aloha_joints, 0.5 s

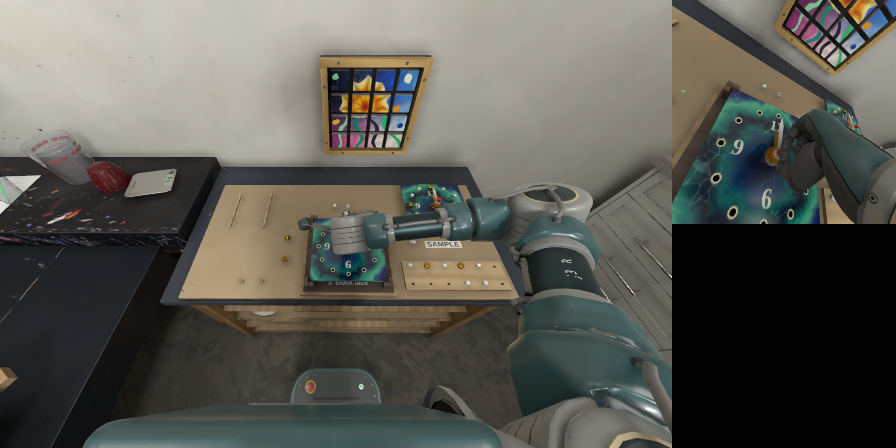R joints 76 33 -105 118 32 -87 110, 475 -38 889, 1 1 -100, 97 -26 1, 0, tips 17 40 104, 20 50 105, 7 44 64, -10 41 58, -21 40 52. Torso joints 743. Base. Head 0 54. Camera 123 -3 1455, 59 0 -81, 0 -100 0
[1.322, 0.578, -1.828, 2.058, 0.558, -1.516, 1.913, 0.00, 0.017, 0.040, 0.104, 0.020, 0.050, 0.105, 0.007, 0.044, 0.064, -0.010, 0.041, 0.058, -0.021, 0.040, 0.052, 0.743, 0.000, 0.000, 0.000, -0.001, 0.941]

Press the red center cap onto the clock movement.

[1.346, 0.580, -1.832, 2.075, 0.591, -1.528, 1.913, 0.10, 0.017, 0.030, 0.106, 0.017, 0.066, 0.108, 0.006, 0.044, 0.071, -0.010, 0.040, 0.063, -0.022, 0.039, 0.056, 0.742, 0.000, 0.000, 0.000, 0.000, 0.941]
